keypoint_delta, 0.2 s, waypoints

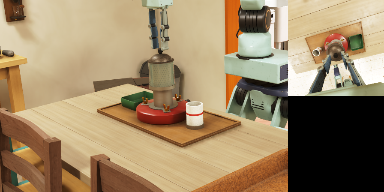R 34 278 1530, 1 100 0, -60 1 80, 40. Base. Camera 547, -2 29 96, 100 7 0

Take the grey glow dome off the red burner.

R500515500500500500500500500 B500500500
